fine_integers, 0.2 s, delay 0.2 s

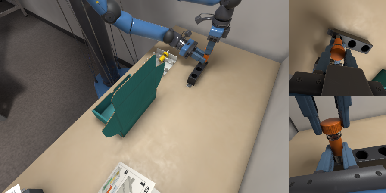R 636 74 77, 98 -2 -21, -2 -100 0, 24. L 641 74 141, 0 0 -100, 14 -99 0, 34. Base. Camera 731 -566 617, -33 43 -84, 82 58 -3
63573,7402,7683,24290,-217,19699,2376,64076,7416,14115,-31325,-2212,38,3364,0,0,0

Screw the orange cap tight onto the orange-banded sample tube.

63547,7403,7698,24285,-169,19691,1026,64111,7434,13964,-28931,12270,-13,2364,4,16,2
